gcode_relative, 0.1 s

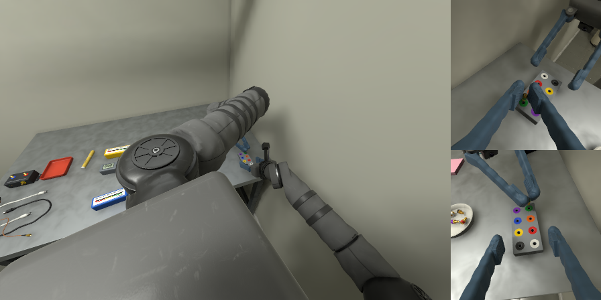R 391 411 43, 15 75 -64, 98 -19 0, 72. L 420 493 53, 27 -80 -53, -94 -34 2, 7. Camera 59 70 626, 33 59 -73, 87 -49 0

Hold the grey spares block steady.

T2 G91 G1 X0.0 Y0.0 Z0.0 A0.0 B0.0 C0.0 S4.9
